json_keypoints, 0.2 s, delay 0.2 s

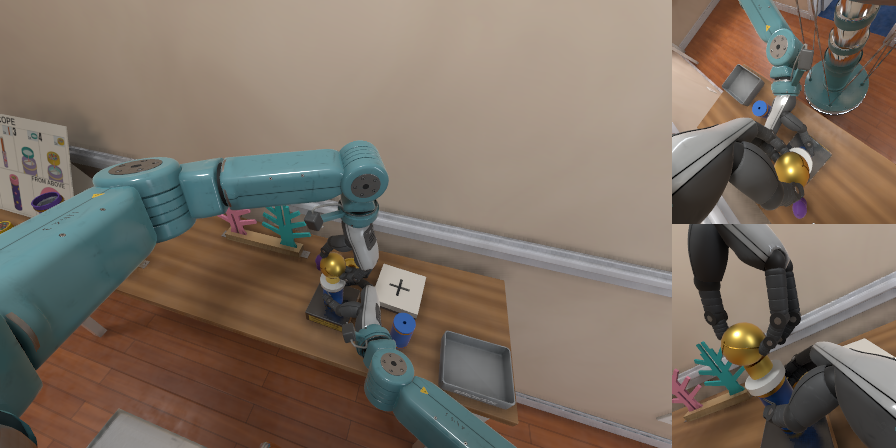R 457 132 866, 31 87 -37, 94 -34 0, 35, tips 16 23 124, 22 72 125, 6 72 124. L 458 133 960, 11 60 -80, 14 78 61, 39, tips 14 -21 124, 22 -75 125, 3 -75 125. Base. Camera 127 24 1422, 67 22 -71, 31 -95 0
{"right": {"points": [419.0, 27.5, 910.5, 431.0, 141.6, 865.9, 482.3, 123.1, 865.8], "thumb": [16.5, 22.7, 124.0], "index": [21.7, 72.2, 125.0], "middle": [5.5, 72.1, 124.2]}, "left": {"points": [445.7, 61.6, 1055.4, 462.5, 156.3, 977.8, 454.2, 110.2, 942.1], "thumb": [14.4, -21.0, 124.1], "index": [21.7, -74.5, 125.1], "middle": [3.2, -75.2, 125.0]}, "base": [0.0, 0.0, 0.000]}

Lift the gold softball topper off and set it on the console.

{"right": {"points": [418.9, 27.1, 907.9, 437.8, 138.4, 862.6, 475.3, 124.9, 862.5], "thumb": [16.5, 57.7, 111.1], "index": [20.2, 45.6, 116.1], "middle": [5.4, 60.1, 120.1]}, "left": {"points": [512.5, 82.0, 1055.6, 449.0, 146.0, 973.4, 473.7, 121.0, 946.7], "thumb": [18.6, -50.8, 115.1], "index": [20.3, -54.8, 120.2], "middle": [4.3, -64.3, 122.0]}, "base": [-0.1, 0.0, 0.000]}
